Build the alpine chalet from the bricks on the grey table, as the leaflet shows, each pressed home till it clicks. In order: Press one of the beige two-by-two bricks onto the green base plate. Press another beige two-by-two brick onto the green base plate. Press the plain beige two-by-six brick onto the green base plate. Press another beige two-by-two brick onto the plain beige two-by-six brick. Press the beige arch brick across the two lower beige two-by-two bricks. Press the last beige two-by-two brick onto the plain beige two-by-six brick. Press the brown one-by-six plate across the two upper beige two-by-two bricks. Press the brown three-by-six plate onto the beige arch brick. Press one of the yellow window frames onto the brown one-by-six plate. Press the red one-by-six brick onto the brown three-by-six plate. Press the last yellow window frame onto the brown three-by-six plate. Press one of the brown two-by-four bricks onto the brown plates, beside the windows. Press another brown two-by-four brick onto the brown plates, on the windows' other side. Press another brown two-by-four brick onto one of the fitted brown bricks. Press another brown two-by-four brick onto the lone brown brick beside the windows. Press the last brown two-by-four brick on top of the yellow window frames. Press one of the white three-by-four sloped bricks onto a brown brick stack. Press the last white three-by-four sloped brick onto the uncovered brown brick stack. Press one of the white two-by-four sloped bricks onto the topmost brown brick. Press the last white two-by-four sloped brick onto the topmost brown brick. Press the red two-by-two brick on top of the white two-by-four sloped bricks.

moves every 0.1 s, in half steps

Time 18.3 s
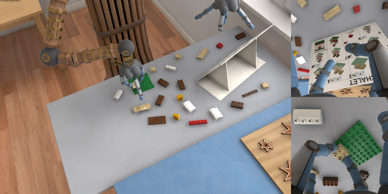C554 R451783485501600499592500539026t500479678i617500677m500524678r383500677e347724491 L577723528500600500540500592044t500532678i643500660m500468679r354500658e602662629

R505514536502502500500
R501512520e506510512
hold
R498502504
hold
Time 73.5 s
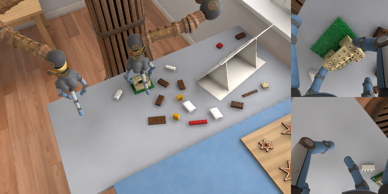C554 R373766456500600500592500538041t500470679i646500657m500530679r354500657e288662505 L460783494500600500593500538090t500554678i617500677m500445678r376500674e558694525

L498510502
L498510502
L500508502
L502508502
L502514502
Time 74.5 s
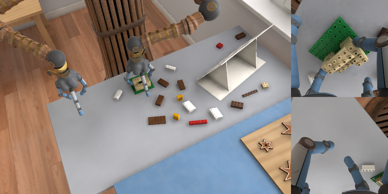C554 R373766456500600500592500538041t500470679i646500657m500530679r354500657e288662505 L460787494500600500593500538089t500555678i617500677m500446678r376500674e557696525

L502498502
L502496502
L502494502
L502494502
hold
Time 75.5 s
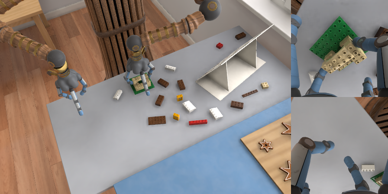C554 R373766456500600500592500538041t500470679i646500657m500530679r354500657e288662505 L460785494500600500593500538090t500554678i617500677m500445678r376500674e558695525

hold
hold
L502506502502500502500
L502512502
L502512502502500502500
L500508502
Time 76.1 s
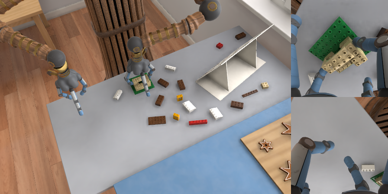C554 R373766456500600500592500538041t500470679i646500657m500530679r354500657e288662505 L460787494499600501593501538090t500554678i617500677m500445678r376500674e558696526

L500508502
L500512502
L500516502
L500518502
hold
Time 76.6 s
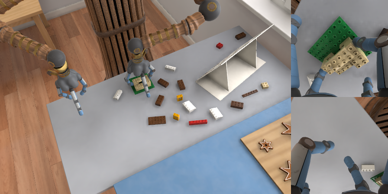C554 R373766456500600500592500538041t500470679i646500657m500530679r354500657e288662505 L460788494498600502592501538089t500554678i617500677m500446678r376500674e557696526

hold
L500508502
L500502502
L500500502
L500498502
hold
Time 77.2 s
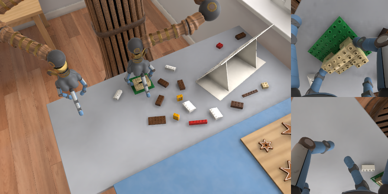C554 R373766456500600500592500538041t500470679i646500657m500530679r354500657e288662505 L460788494498600502593501538090t500554678i617500677m500445678r376500674e557696526

L500498504
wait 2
Lt500488497i499500500m500517496r496500497
Lt500496499m500506499r498500499
Lt500501500i501500500m500499500r499500500
Lt500501500i501500500m500499500
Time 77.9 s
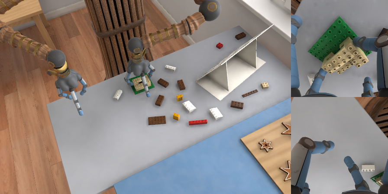C554 R373766456500600500592500538041t500470679i646500657m500530679r354500657e288662505 L460788494498600502593501538092t500556679i616500677m500444678r376500675e558696526

Lt500502500m500498500
Lt500502500m500498500r501500500
Lt500506500i509500495m500495500r492500495
Li517500490r485500490
Li519500489r483500488
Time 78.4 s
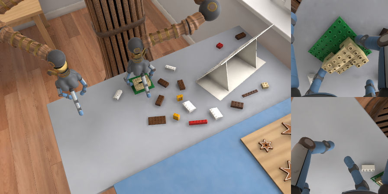C554 R373766456500600500592500538041t500470679i646500657m500530679r354500657e288662505 L460788494498600502593501538103t500562679i628500670m500439678r366500668e558696526

Li518500488r488500490
Li512500490r491500493
L502498502i508500493r495500496
hold
Lr496500496
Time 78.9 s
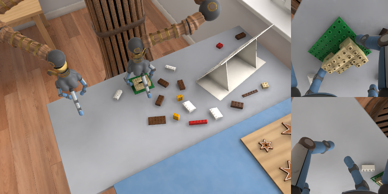C554 R373766456500600500592500538041t500470679i646500657m500530679r354500657e288662505 L460788494498600502593501538105t500562679i645500658m500438678r356500660e558696526

L500498502
L500496502r498500498
L500494502
L502486502
L502476502e502486492
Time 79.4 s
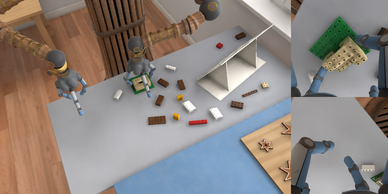C554 R373766456500600500592500538041t500470679i646500657m500530679r354500657e288662505 L460786494498600501593501538105t500562679i645500658m500438678r354500657e558696526

L510456500500494500500e510478492
L522440497500486500500
L548434491500468500500
L574436484500450498500
L593438481502438498500
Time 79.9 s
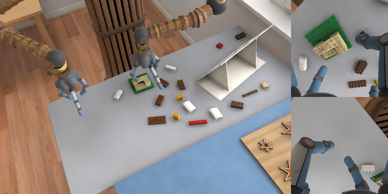C554 R373766456500600500592500538041t500470679i646500657m500530679r354500657e288662505 L472770491498600501578501563105t500562679i645500658m500438678r354500658e567691531

L599440479502434498500e557488554
L599440479502432498500e553486554
L599438477500432498500e547488551
L599438477500432498500e541490549
L599438479502432498500e535490545
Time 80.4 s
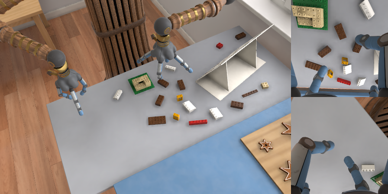C554 R373766456500600500592500538041t500470679i646500657m500530679r354500657e288662505 L499753484498600500524500597105t500562679i645500658m500438678r354500658e581688546

L599438479502434498500e531488541
L599438479500434498500e527486537
L599438477500434498500e525486533
L597438479502434498500e521484527
L599440479502434498500e519482523
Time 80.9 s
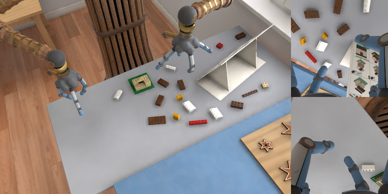C554 R373766456500600500592500538041t500470679i646500657m500530679r354500657e288662505 L525736478499600501462499592105t500563679i645500658m500438678r354500658e589685557

L599440479500434498500e521472519
L597442479500434498500e534444515
L597446479500434498500e534436513
L603462477500432498500e536422515
L609480477500426498500e535416519
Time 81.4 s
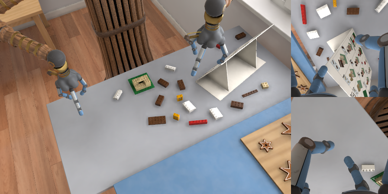C554 R373766456500600500592500538041t500470679i646500657m500530679r354500657e288662505 L553723471499600501413499550105t500563679i645500658m500438678r354500658e597671563

L615492475498422498500e523448521
L613498475498424500500e510486516
L609500477498426500500e502500506
L603500479498430498500
L587504482498442498500
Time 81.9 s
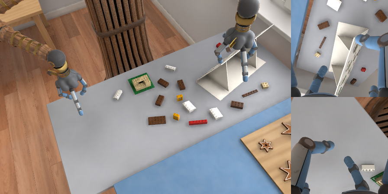C554 R374766456500600500592500538041t500470679i646500657m500530679r354500657e288662505 L582723464499600500402499482105t500563679i645500658m500438678r354500658e600664566

L568508486500454498500
L544510491500470498500
L524508495498482498500
L510504500
hold
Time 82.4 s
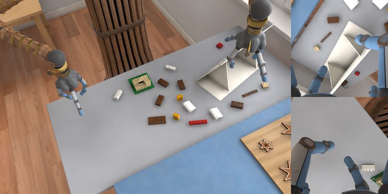C554 R374766456500600500592500538041t500470679i646500657m500530679r354500657e287662505 L591725462499600500408499461105t500563679i645500658m500438678r354500658e600666565

L500500502500500498500
hold
Lt500498500m500502500
R494498500 L506498504500508500500t500492500m500507500e502492500
R486496496 L514496508500516500500t500488500m500511500e504488502
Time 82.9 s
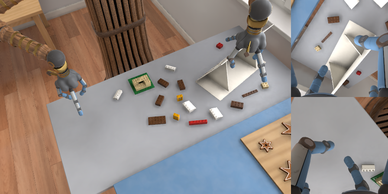C554 R373766456500600500592500538041t500470679i646500657m500530679r354500657e287662505 L592725462500600500406500465096t500558679i645500658m500442679r354500658e600665565

R476496491 L528492511498530500500t500488500m500511500e506488506
R472496489 L542490513498546500500t500488500m500511500e508484510
R476498491 L554492518500560500500t500488500m500511500e510478512
R482500493 L561498522500568500500t500488500m500511500e510478514
L567512522500572500500t500488500m500511500e508486516
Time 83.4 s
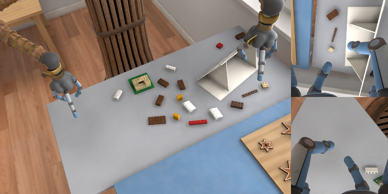C554 R367766453500600500592500538041t500470679i646500657m500530679r354500657e286659508 L605724466500600500401500516059t500538679i645500658m500459679r354500658e603660570

R498498502 L567526522500574500500t500495500m500511500e504496510
L567540522500574500500t500496500m500505500e502504510
L565548522498572498500t500499500m500501500e502506508
L559554522498566498500t500494498i499500501m500505497r502500502e500510506
L551560519500560498500t500499500i501500499m500501500r499500500
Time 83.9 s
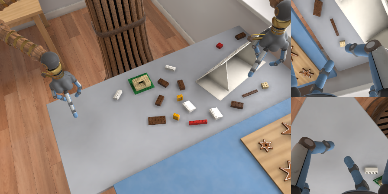C554 R367766453500600500592500538041t500470679i646500657m500530679r354500657e286659508 L623737471499600500433500574043t500530678i645500658m500468677r355500658e603660574

L544576515500550498500t500497499i499500501m500505499r501500501
L538594511500542498500t500494497i494500505m500511496r504500503
L532604511498538498500t500502501i501500499m500499501r500500499e484544486
L530604511498534498500i502500498m500496502r496500496e482542483
L528598511498532498500m500494503r495500496e483536477
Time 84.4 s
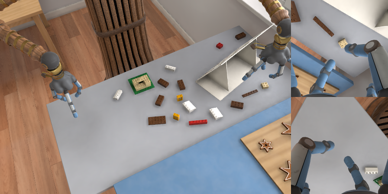C554 R367766453500600500592500538041t500470679i646500657m500530679r354500657e286659508 L633763474499600500465499594043t500531679i645500658m500469678r359500662e600671571

L526592511500530498500r495500496
L522576509500526498500r495500496
L516560506498520498500r497500497
L510540504498512498500
L504524504498506498500
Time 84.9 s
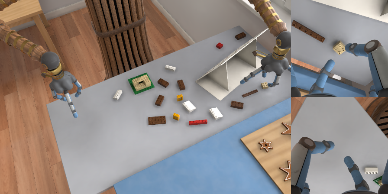C554 R367766453500600500592500538041t500470679i646500657m500530679r354500657e286659508 L637781475499600500484500599044t500532679i646500657m500468679r354500658e595678566

L502510502
hold
hold
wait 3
L498496502
hold
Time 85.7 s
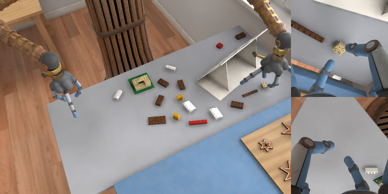C554 R367766453500600500592500538041t500470679i646500657m500530679r354500657e286659508 L638781475500600500485500599044t500532679i646500657m500468679r354500657e595679566

L498498502
hold
hold
L500508502500504500500
L500518502
L498530502500502500500
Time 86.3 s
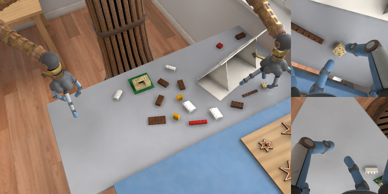C554 R367766453500600500592500538041t500470679i646500657m500530679r354500657e286659508 L638784475500600500486500599044t500532679i646500657m500468679r354500657e594680565

L498538502500502500500
L498532502
L500518502
L500506502
hold
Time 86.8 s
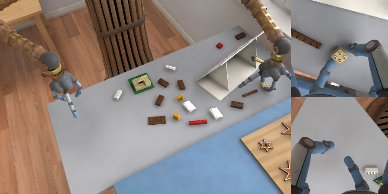C554 R367766453500600500592500538041t500470679i646500657m500530679r354500657e286659508 L638790475500600500487500599044t500532679i646500657m500468679r354500657e592684562

hold
Lt500494500m500505500
hold
Lt500494500m500505500
Lt500494500m500505500
Lt500494500m500505500
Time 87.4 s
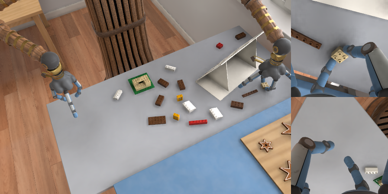C554 R367766453500600500592500538041t500470679i646500657m500530679r354500657e286659508 L637790475500600500487500599031t500525679i646500657m500474679r354500657e592684562

Lt500494500m500505500
Lt500497498m500505498r501500501
Lt500492495i495500504m500512493r506500505
Lt500487492i492500506m500520489r507500506
Lt500486492i492500506m500520488r508500506
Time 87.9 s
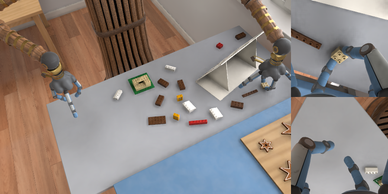C554 R367766453500600500592500538041t500470679i646500657m500530679r354500657e286659508 L637790475500600500487500599026t500522679i642500661m500476679r358500661e592684562

L500492504t500486492i492500506m500520489r508500506
L498480504i492500506r508500506e508486498
L494462498i492500505r508500505
L486438492i492500505r508500505
L469424481i492500505r508500505
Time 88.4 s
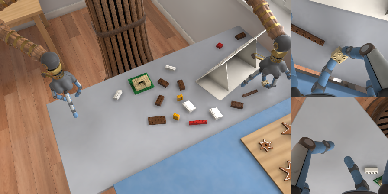C554 R367766453500600500592500538041t500470679i646500657m500530679r354500657e286659508 L636783474500600500487500599026t500521678i630500669m500476678r371500670e595679565

L449418467i493500504r508500505
L437416456i493500504r509500505e509462482
L431416454i493500504r508500504e507460478
L429418454502502502500e503462470
L425424454i494500503r504500502e497468464
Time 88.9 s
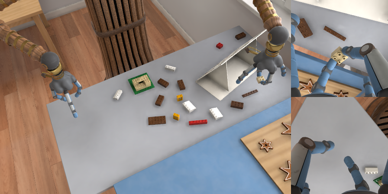C554 R367766453500600500592500538041t500470679i646500657m500530679r354500657e286659508 L620761463501600500487500599026t500521678i619500675m500476678r382500676e598670564

L419436450500502502500e491478458
L412452445500504502500e485482452
L406462445e481484447
L403464447500504500500e480484443
L401464451500506500500
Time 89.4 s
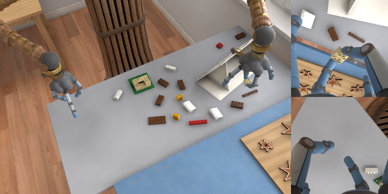C554 R367766453500600500592500538041t500470679i646500657m500530679r354500657e286659508 L596747448501600500490500600026t500521678i615500677m500476678r384500677e595664552

L399464455500508502500
L399464459500508502500e473488449
L397466465500510500500e473486451
L395480471500512500500e471492453
L393500477500512502500e467508455
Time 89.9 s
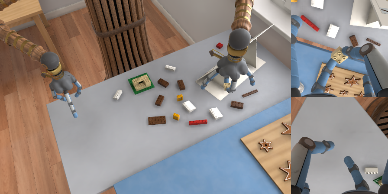C554 R367766453500600500592500538041t500470679i646500657m500530679r354500657e286659508 L567739437501600500499500600026t500521678i615500677m500476678r384500677e588661539

L392518485500514502500e465516457
L392528493500516502500e467520465
L392530503500520500500e467522467
L390532511500522500500e469524473
L391532521498522502500e471526475
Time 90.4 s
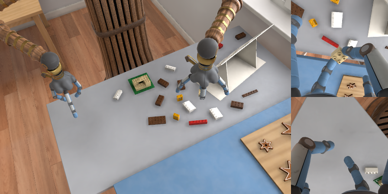C554 R367766453500600500592500538041t500470679i646500657m500530679r354500657e286659508 L537746435501600501515499599026t500521678i615500677m500476678r384500677e580666530

L393530527498524502500e473524479
L395530535500526502500e473522479
L397532543500528502500e473522479
L401530547500530502500
L402530553500530500500
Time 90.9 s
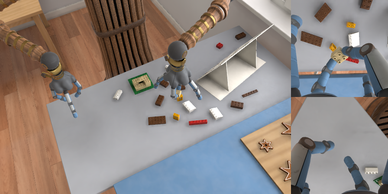C554 R367766453500600500592500538041t500470679i646500657m500530679r354500657e286659508 L508755445500600500540500592026t500521678i615500677m500476678r384500677e574672525

L406532557500532500500
L406532561500534502500e472520483
L408530565500534502500e471516481
L412530568502534502500e469518481
L412532570502536502500e465522481
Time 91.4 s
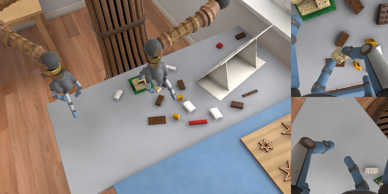C554 R367766453500600500592500538041t500470679i646500657m500530679r354500657e286659508 L483764461500600500566500575026t500521678i615500677m500476678r384500677e566677521

L414532572500538500500e463520479
L418530572500538500500e463518479
L420528568500538502500e459516477
L432526560500534502500
L447526549500528500500
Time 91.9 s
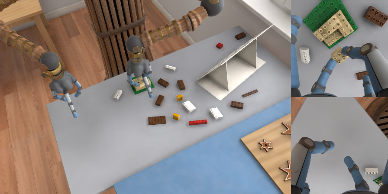C554 R367766453500600500592500538041t500470679i646500657m500530679r354500657e286659508 L461773479500600500588500547026t500521678i615500677m500476678r384500677e556682516

L465524533502518500500
L479518521502510502500
L492512512500506502500
hold
hold
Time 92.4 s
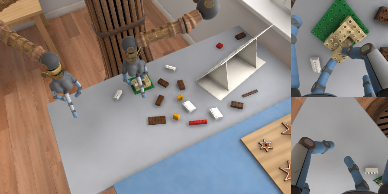C554 R367766453500600500592500538041t500470679i646500657m500530679r354500657e286659508 L455777484500600500593500538026t500521678i615500677m500476678r384500677e552685515

hold
hold
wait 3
L506510500
L506520500
L504526504
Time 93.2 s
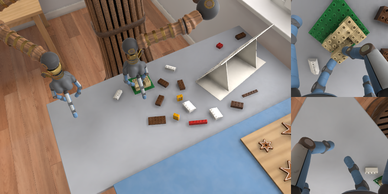C554 R367766453500600500592500538041t500470679i646500657m500530679r354500657e286659508 L456780483500600500593500538026t500521678i615500677m500476678r384500677e552686515

L502526506
L500518504
L500510502
L500510502
L500516502
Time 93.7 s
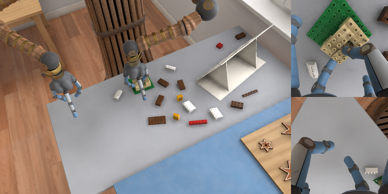C554 R367766453500600500592500538041t500470679i646500657m500530679r354500657e286659508 L456784484500600500593500538025t500522678i615500677m500477678r384500677e552688516

L502520502
L502522502
L502522502e494504498
hold
L502512504
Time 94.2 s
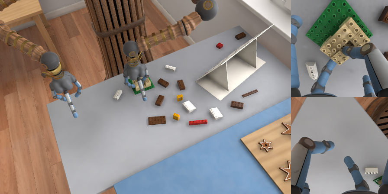C554 R367766453500600500592500538041t500470679i646500657m500530679r354500657e286659508 L456785484500600500593500538025t500522678i615500677m500477677r384500677e551688516

L502506504
L502502504
L502500504
hold
hold
L502496502
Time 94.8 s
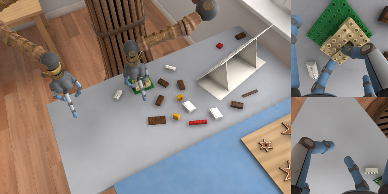C554 R367766453500600500592500538041t500470679i646500657m500530679r354500657e286659508 L456784484500600500593500538026t500522678i615500677m500477677r384500677e552688516

L502490502
L500490502
hold
hold
hold
L502502504
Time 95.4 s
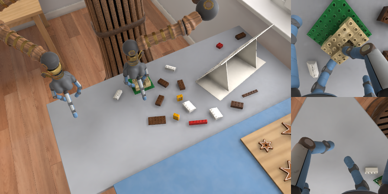C554 R367766453500600500592500538041t500470679i646500657m500530679r354500657e286659508 L456783484500600500593500538026t500522678i615500677m500477678r384500677e552687516

L500504504
L500506504500500502500
L500508502
L502510502
L502512502
